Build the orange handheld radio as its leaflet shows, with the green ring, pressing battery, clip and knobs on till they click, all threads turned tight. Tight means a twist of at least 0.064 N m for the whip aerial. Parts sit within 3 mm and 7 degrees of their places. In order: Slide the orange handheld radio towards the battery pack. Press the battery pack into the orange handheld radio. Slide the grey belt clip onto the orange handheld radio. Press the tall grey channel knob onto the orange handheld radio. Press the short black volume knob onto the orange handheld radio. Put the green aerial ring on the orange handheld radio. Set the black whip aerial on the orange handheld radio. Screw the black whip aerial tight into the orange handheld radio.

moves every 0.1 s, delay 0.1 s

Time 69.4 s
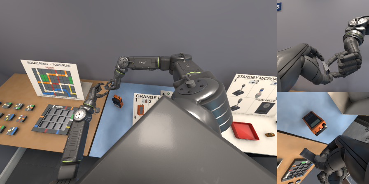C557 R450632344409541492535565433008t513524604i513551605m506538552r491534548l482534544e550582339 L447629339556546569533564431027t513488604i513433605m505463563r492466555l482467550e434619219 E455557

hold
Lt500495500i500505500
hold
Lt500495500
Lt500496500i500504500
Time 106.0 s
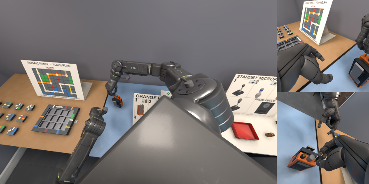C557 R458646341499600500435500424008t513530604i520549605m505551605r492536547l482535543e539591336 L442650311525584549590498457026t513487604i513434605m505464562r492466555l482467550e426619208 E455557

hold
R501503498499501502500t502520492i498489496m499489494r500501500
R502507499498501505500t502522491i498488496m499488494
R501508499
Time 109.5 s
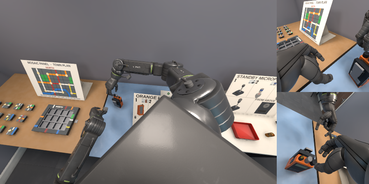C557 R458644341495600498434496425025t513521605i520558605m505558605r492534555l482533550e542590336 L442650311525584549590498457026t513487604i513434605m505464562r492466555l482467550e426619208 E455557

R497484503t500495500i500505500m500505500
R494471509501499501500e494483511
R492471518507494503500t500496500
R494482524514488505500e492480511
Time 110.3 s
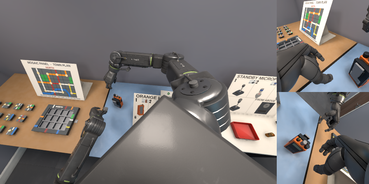C557 R456636353484596523453513413035t513516605i520563605m505563605r492534555l482533550e541582341 L442650311525584549590498457026t513487604i513434605m505464562r492466555l482467550e426619208 E455557

R525517513528474499500
R531519512528473496500
R538520511526473492500
R545521510524473488500
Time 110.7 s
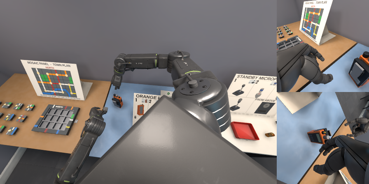C557 R465642359473584548484545412035t513516605i520563605m505563605r492534555l482533550e547580341 L442649311525584549590498457026t513487604i513434605m505464562r492466555l482467550e426619208 E455557

R552522509521472484500
R559522507519472482500
R564522506515472479500
R568521504510473477500
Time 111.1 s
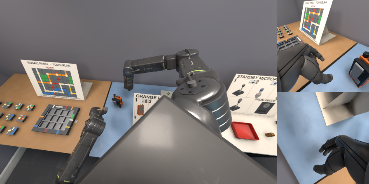C557 R484650363470575559523566428035t513516605i520563605m505563605r492534555l482533550e556577340 L442649311525584549590498457026t513487604i513434605m505464562r492466555l482467550e426619208 E455557

R570520502505474476500
R571518501502474476500
R571517500498474476500
R571516499495475476500
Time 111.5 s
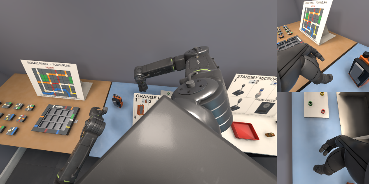C557 R509658364473580554562557447035t513516605i520563605m505563605r492534555l482533550e565573337 L442649311525584549590498457026t513487604i513434605m505464562r492466555l482467550e425619208 E455557

R571515498491475477500
R571514497488474478500
R570514497484473479500
R568513497482473480500
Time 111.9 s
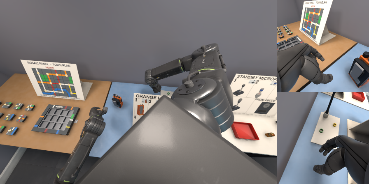C557 R535664363481591536589531467035t513516605i520563605m505563605r492534555l482533550e572569335 L442649311525584549590498457026t513487604i513434605m505464562r492466555l482467550e425619208 E455557

R564513498480474481500
R558513498479475483500
R547513500483481488500
R535513500488488492500
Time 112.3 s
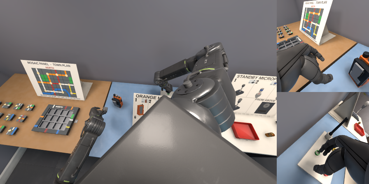C557 R558669361495600508600505494035t513516605i520563605m505563605r492534555l482533550e575567333 L442649311525584549590498457026t513487604i513434605m505464562r492466555l482467550e425619208 E455557

R520509500494494496500
hold
R503500499
hold
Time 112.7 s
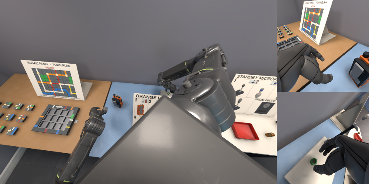C557 R565672361500600500600500502035t513516605i520563605m505563605r492534555l482533550e575568333 L442649311525584549590498457026t513487604i513434605m505464562r492466555l482467550e425619208 E455557

hold
R499507499
R499516498
R499520498
R500517499
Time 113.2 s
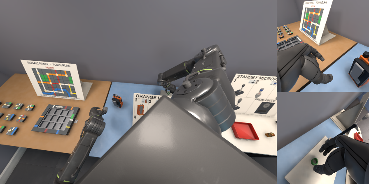C557 R565675361500600500600500502035t513516605i520563605m505563605r492534555l482533550e574570333 L442649311525584549590498457026t513487604i513434605m505464562r492466555l482467550e425619208 E455557

R500511499
hold
hold
hold
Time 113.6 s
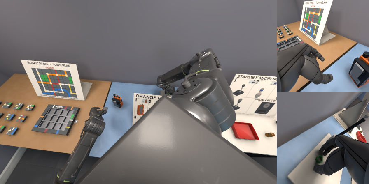C557 R565680361500600500600500502035t513516605i520563605m505563605r492534555l482533550e572574333 L442649311525584549590498457026t513487604i513434605m505464562r492466555l482467550e425619208 E455557

hold
Rt499505500i500497500m500497500
Rt500507500i500495500m500495500
hold
Rt500507500i500495500m500495500
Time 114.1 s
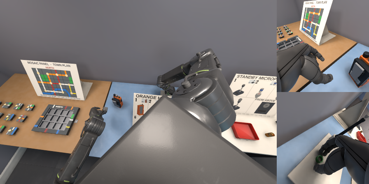C557 R565680362500600500600500502028t513519605i520559605m505559605r492534555l482533550e572574333 L442650311525584549590498457026t513487604i513434605m505464562r492466555l482467550e425619208 E455557

Rt500506499i500495500m500495500
Rt500506499i500495500m500495500
Rt500506499i500495500m500495500
Ri500495500m500495500
